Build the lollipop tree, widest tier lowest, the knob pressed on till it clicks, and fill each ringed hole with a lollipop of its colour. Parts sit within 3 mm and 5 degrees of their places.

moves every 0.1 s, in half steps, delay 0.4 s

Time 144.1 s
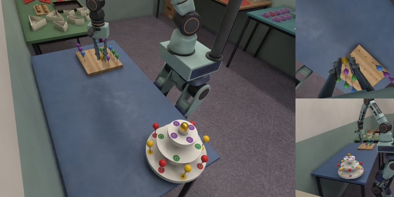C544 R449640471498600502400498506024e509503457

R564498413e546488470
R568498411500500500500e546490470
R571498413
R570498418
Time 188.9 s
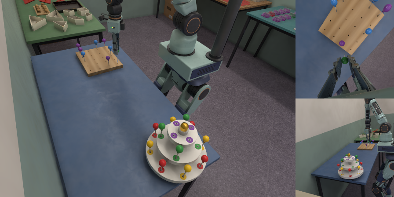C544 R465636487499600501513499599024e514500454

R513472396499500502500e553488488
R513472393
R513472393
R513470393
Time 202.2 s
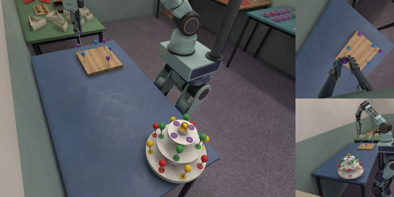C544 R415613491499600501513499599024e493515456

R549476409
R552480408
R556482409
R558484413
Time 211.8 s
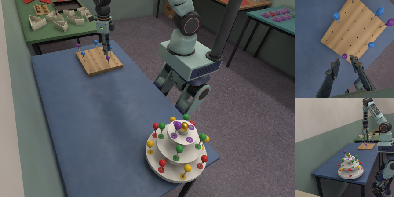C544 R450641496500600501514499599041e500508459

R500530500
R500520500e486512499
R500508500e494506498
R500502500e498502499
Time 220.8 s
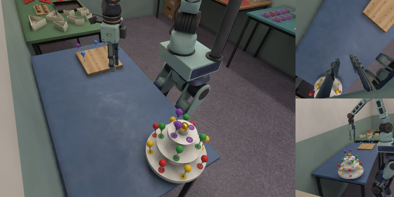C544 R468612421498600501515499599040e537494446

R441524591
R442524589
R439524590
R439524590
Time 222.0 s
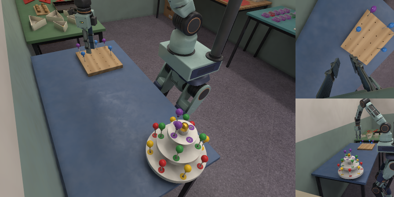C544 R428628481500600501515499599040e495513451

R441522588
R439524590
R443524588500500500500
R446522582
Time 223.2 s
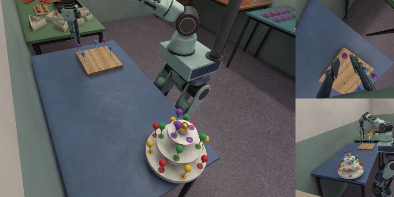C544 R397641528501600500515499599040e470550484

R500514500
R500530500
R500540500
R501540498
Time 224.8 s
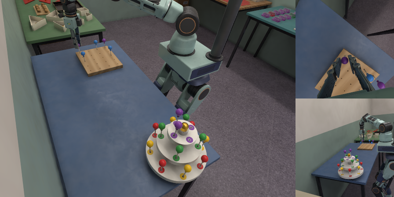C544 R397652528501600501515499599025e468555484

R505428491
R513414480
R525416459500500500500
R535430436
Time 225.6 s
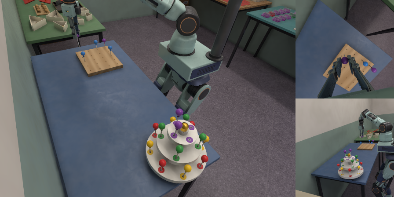C544 R402629519499600501515499599024e475536475

R553480407
R552478408500500500500
R552478411
R553478410
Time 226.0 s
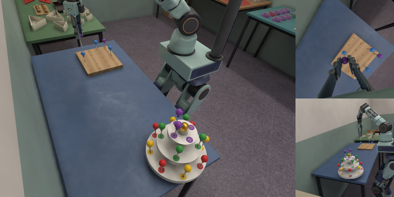C544 R413623500499600501515499599024e486521460

R553478410
R553478410
R552478411
R551478410e563474476
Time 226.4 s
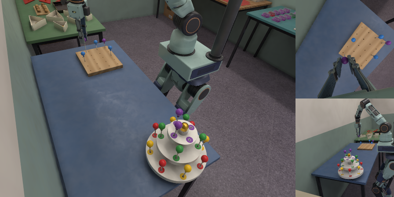C544 R425618480498600501515499599024e500509450

R552478411
R553478410
R554478413500500500500
R555478414
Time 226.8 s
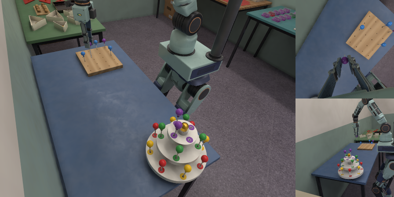C544 R437613460498600501515499599024e515502445

R557478415
R558478413
R559478412
R561478413
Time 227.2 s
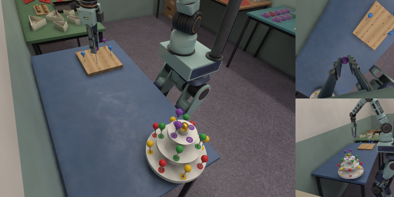C544 R449608441498600502515499599024e528497445

R561478416
R563478417
R563478417
R563478417500502500500
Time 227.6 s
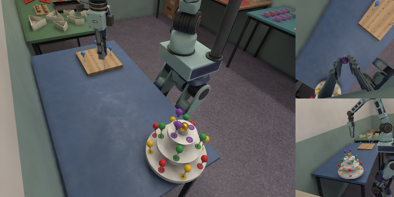C544 R462603422498600502515499599024e537494448

R566478420
R568478421
R569478422
R569478422
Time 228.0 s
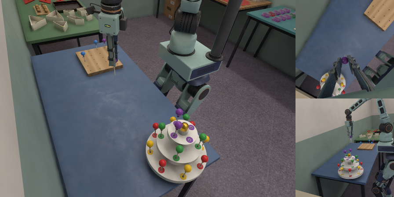C544 R476598403497600502516498599024e543493450

R571478426
R572478425e519504476
R574480426
R576480430
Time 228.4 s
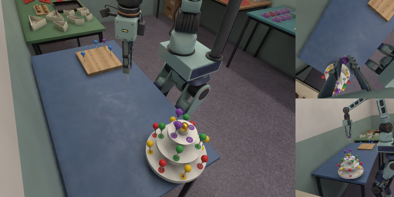C544 R491593386497600502516498599024e546493448

R576478430500500500500
R579478430
R579480430
R577480431
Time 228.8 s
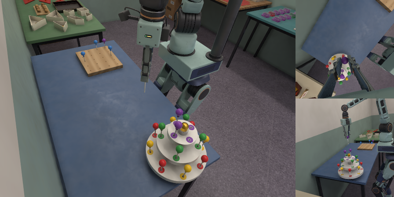C544 R507588370497600502516498599024e550494443

R576484433
R577496431
R571524436500500500500
R563550443
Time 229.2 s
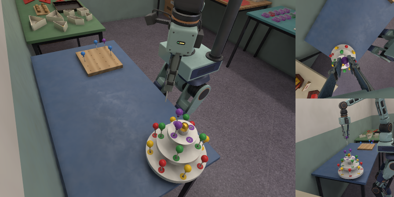C544 R525584355497600502516498599024e553496435

R541574461
R520586481e518520468
R508576493
R501550498
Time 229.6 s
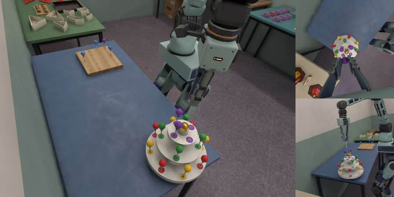C544 R541588340496600503516497599024e558502424

R499524502
hold
hold
hold
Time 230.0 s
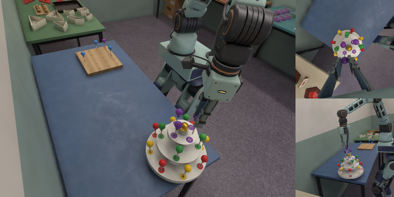C544 R544604338496600503516498599024e561506418

hold
R500512500500500503500
R500524500
R500526500
R500522500
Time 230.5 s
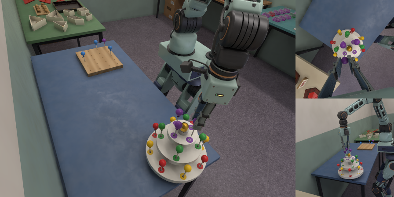C544 R544604338496600502516498599024e561506418

R500520500
R500520500
R502520501
R502518501
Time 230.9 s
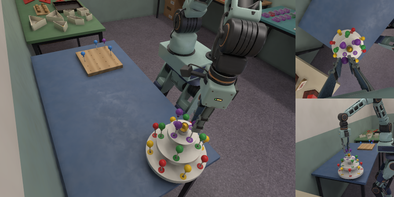C544 R544609338495600503516498599024e562507417

R500510500
hold
hold
hold
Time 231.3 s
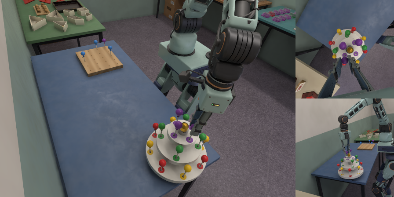C544 R544613338495600502516498599024e562508415

R500500500500500500516
hold
hold
hold
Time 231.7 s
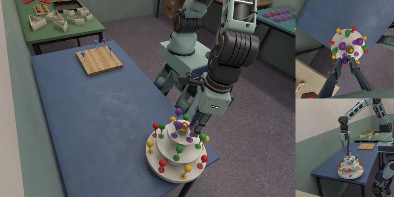C544 R544614338495600502516498599024e562508415

hold
hold
R501486498
R501462498
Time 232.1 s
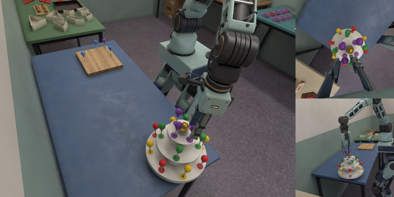C544 R544614338495600502516498599040e562508415

R496436505
R485418516
R464424533
R439450554
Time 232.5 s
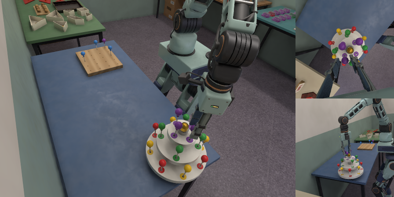C544 R544612338495600502516498599040e561507416

R424482567
R420504572
R420516572501500498500
R420520572
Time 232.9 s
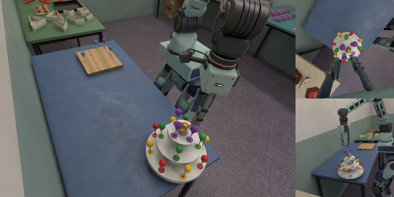C544 R538596343495600502516499599040e558501426

R420520572
R422520573
R422520573
R423522574500500500500
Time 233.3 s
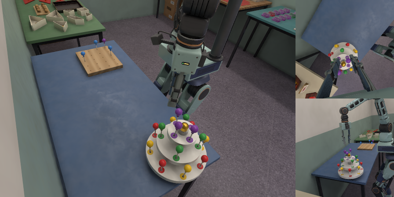C544 R520597359496600502516499599040e552496436

R426522577
R430520579
R431522583
R435522586
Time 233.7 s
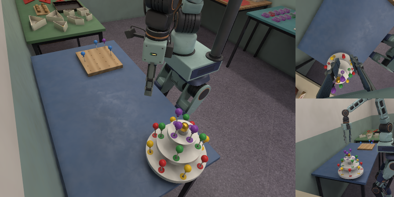C544 R501602377497600502516499599040e547494442

R441522588
R442522589500502500500
R444522593e488500506
R448522594
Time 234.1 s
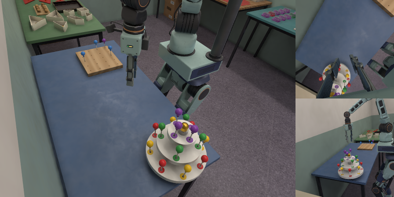C544 R487607393497600502516499599040e544493447

R453522595
R454522596
R456522598
R459522597
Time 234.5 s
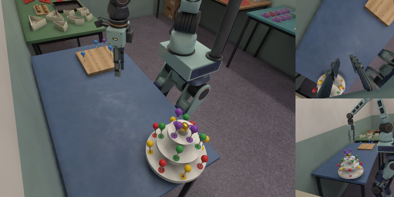C544 R475612413498600501517499599040e540493449

R462522597500500500500
R463522601
R466520601
R471522602
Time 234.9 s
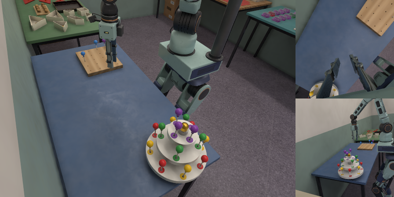C544 R465616435498600501517500599040e535494449

R472522603503500500500
R474522607
R475522605
R477520604500500500500
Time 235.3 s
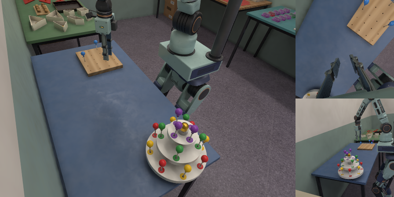C544 R457621457498600500517500599040e525497450

R478520602e444526522
R477522604
R477522604
R477522607
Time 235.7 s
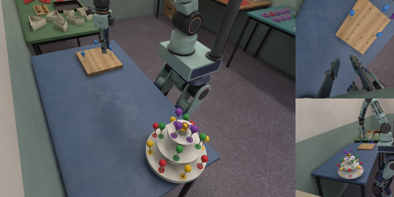C544 R451626481499600501517499599040e513501454

R477522604
R475522605
R477520607
R477520607500500500500
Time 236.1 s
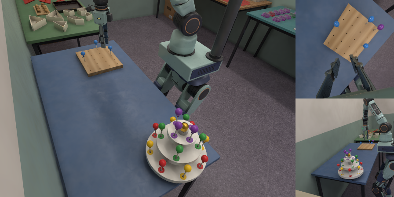C544 R446631504500600500517500599040e500508462

R477522604
R477522599
R482518588
R488512564
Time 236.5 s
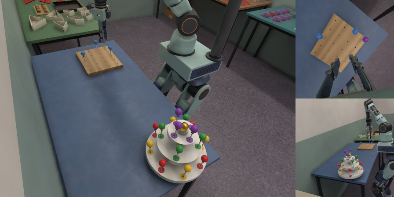C544 R441636527500600500517500599040e489517476

R491506537e486522517
R494502513e492510501
R499500502503500500500e498502496
R500500500
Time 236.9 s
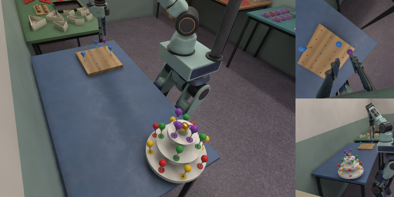C544 R437640548501600500517500599040e483527489

hold
R500508500
R500522500
R502534501
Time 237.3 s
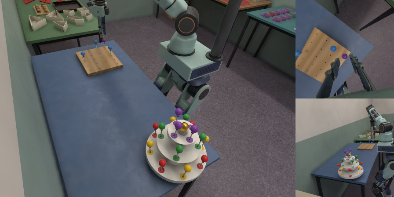C544 R436641551501600501517499599040e482529489

R502538501
R501538498
R498532499
R500520500
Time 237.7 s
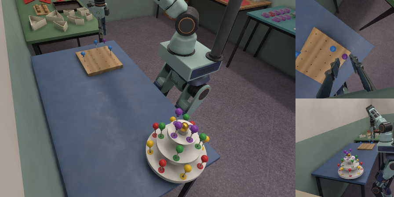C544 R436644551501600501517499599040e481531489

R500508500
hold
hold
R500500500500500500481
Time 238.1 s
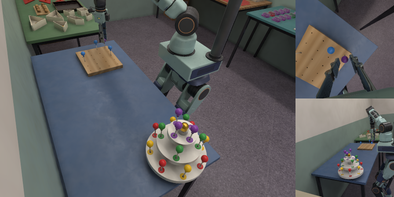C544 R436652551501600501517499599040e479534491

hold
hold
hold
hold
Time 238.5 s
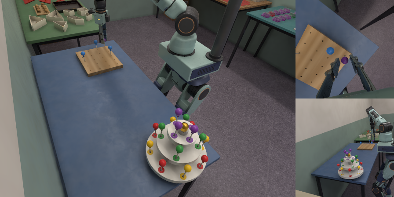C544 R436652551501600501517499599040e479534491

hold
R500486500500500500496
R500462500
R501438488
R504424470
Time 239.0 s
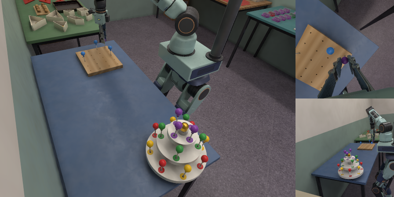C544 R436652551501600501517499599024e479534491

R507426442500500500500
R510444416
R513460400e533450429
R513470393e535456430
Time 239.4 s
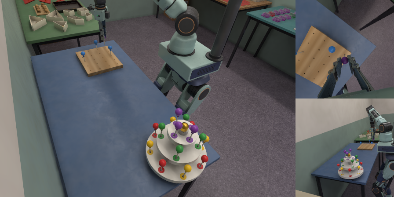C544 R436642549500600501517499599024e484526487

R513476393e540460437
R513476396e543462442
R513476396e547464448
R514476392e550468450
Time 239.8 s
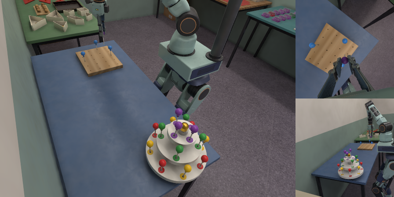C544 R439630530499600501517499599024e492514472

R516476393e553470455
R517474394500500500500e554472461
R520474394e557472466
R522474395e557476473
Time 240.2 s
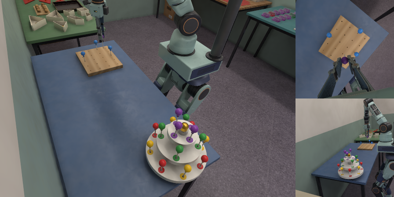C544 R442625507500600501517499599024e503506460

R525474395e557478479
R528476397e554480487
R529474398e555480492
R532474398497500500500e552482498
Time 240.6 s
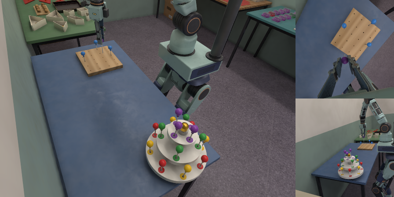C544 R446619480499600502517498598024e516500452

R535474400
R537474399
R537474399
R538474400
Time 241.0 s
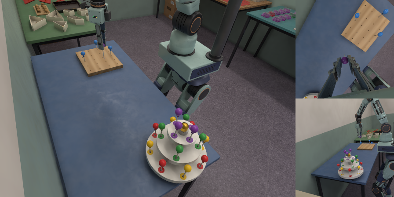C544 R452614460499600502517498598024e528496451

R539472399500500500500
R538472397
R538474400
R540474401
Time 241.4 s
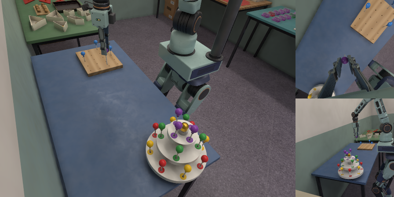C544 R460608438498600501517499598024e537493452

R546474404
R552476408
R559474409
R565472414
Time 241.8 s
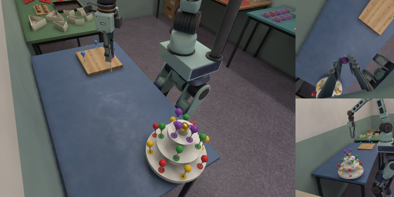C544 R469602416498600502517498598024e541493451

R572474419500500500500
R577476428
R581476434
R587476439
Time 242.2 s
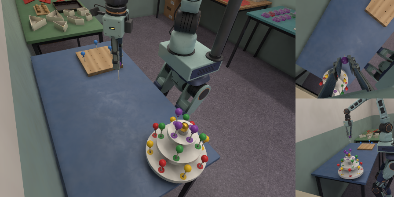C544 R481596395498600502517498598024e544493449

R591476442
R593478446
R591478447
R591478447500500500500e522504482
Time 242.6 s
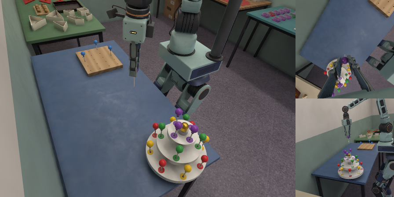C544 R498590380497600502518498598024e547493448

R595480445
R597484444
R589502448
R581530452
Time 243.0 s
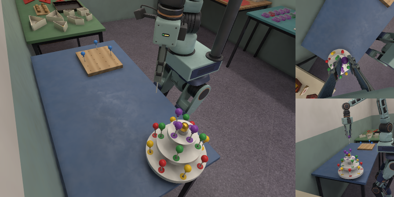C544 R521585366497600502518498598024e551493445

R567560461
R541584477500502500500
R519586489
R505568497
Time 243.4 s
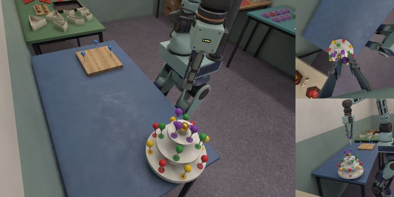C544 R539584356496600503518498598024e556496438

R500540500
hold
R500502500
hold
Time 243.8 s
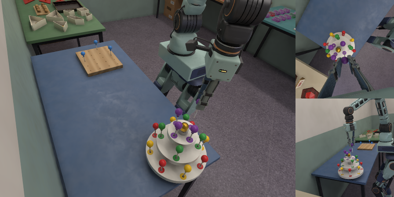C544 R547601351496600503519498598024e558499430

hold
R500512500497498500500
R500522500
R502524501
